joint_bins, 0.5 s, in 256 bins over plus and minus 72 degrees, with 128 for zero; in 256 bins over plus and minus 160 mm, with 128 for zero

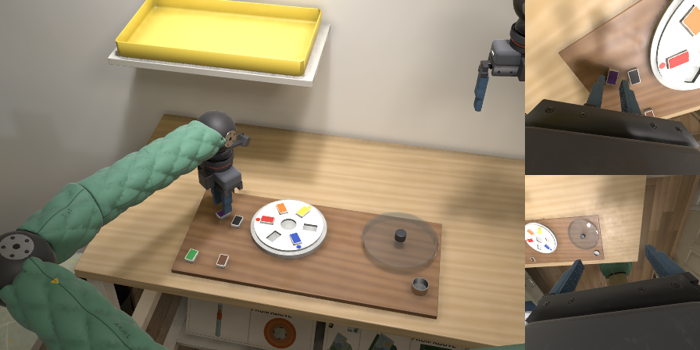R joints 122 35 -93 93 -63 104 -119, 739 -115 386, 0 0 -100, 0 -100 0, 110. L joints 115 59 -118 97 101 -82 -15, 793 445 54, 0 0 -100, -76 -65 0, 27. Torso joints 467. Camera -256 251 1096, 74 7 -67, 7 -100 -2

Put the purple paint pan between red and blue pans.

128 128 128 128 128 128 128 255 126 128 128 128 127 130 128 63 128
